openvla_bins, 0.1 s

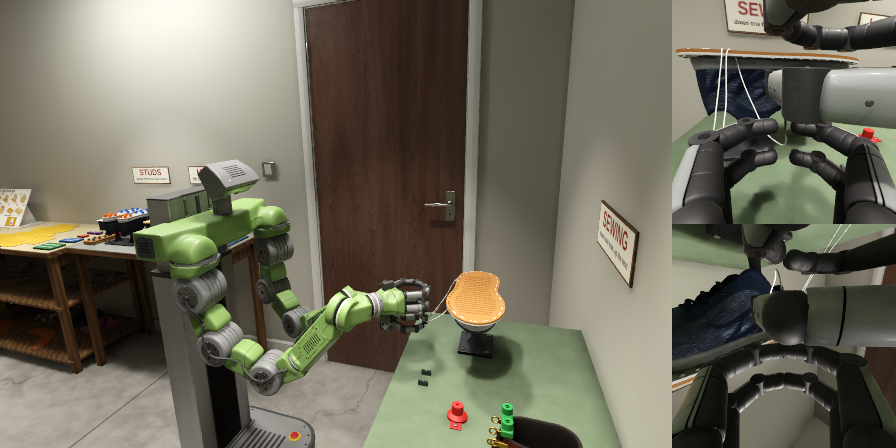R 244 183 1127, 90 -15 40, -42 -20 88, 0, tips 18 -6 130, 18 6 131, -18 5 131, -18 -6 131. L 251 261 1140, 85 9 -52, -53 23 -82, 11, tips 18 14 131, 18 -14 131, -18 -14 131, -18 14 131. Base. Camera 1444, -5 -97 -24

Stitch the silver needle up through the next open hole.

128 128 128 128 128 128 0 128 128 128 128 128 128 128 128 128 128 128 128 128 128 128 128 128 128 9 128 126 128 128 130 128 128 130 128 128 126 128 128 128 128
